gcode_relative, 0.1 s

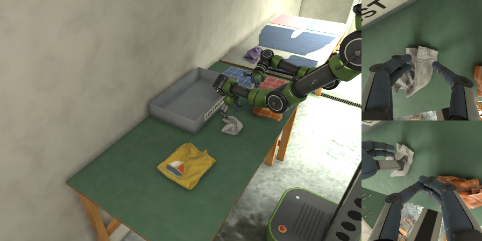R 544 -99 112, 0 44 -90, 0 -90 -44, 0, tips 0 -4 144, 12 3 146, -12 4 146. L 601 20 43, 0 0 -100, -44 -90 0, 41, tips 0 30 145, 12 -28 146, -12 -28 146. Base. Camera 53 1164 1004, 49 -61 -62, -80 -59 -4

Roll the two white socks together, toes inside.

T2 G91 G1 X0.2 Y0.2 Z-6.0 A0.0 B0.0 C0.0 S41.9
